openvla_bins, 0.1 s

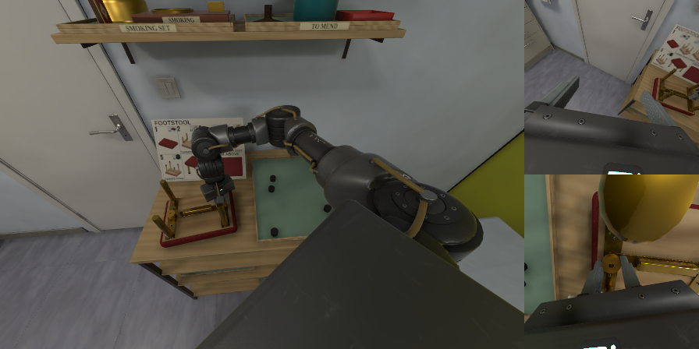R -160 113 704, 0 69 73, -84 40 -37, 31. L -574 168 147, -39 -10 91, 90 -24 36, 110. Base. Head -41 46. Camera 1488, 0 -69 -72

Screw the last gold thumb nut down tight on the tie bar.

128 128 128 128 128 128 106 128 128 128 128 128 128 255 128 128 128 128 128
